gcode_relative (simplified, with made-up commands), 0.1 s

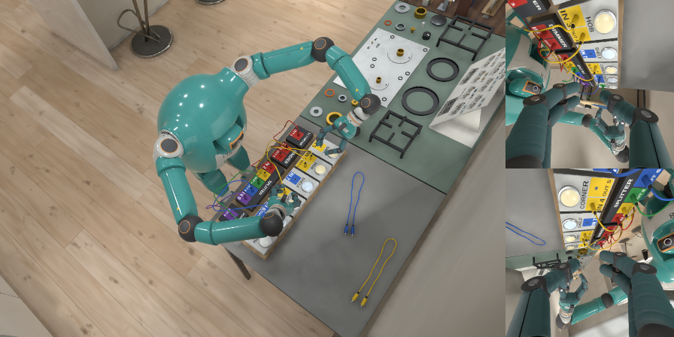R 498 -75 202, -33 71 -63, -94 -26 20, 28, tips 0 -23 145, 12 22 146, -12 22 147. L 498 158 204, -34 -66 -67, 94 -30 -17, 28, tips 0 23 145, 12 -22 147, -12 -22 147. Base. Camera 909 -497 1475, -40 29 -87, 76 63 -13

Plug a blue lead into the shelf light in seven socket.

T1 G91 G1 X0.0 Y0.0 Z0.0 A0.0 B0.0 C0.0 S28.6
T2 G91 G1 X0.0 Y0.0 Z0.0 A0.0 B0.0 C0.0 S28.6
M100 (base) 22.9 1.2 -1.6
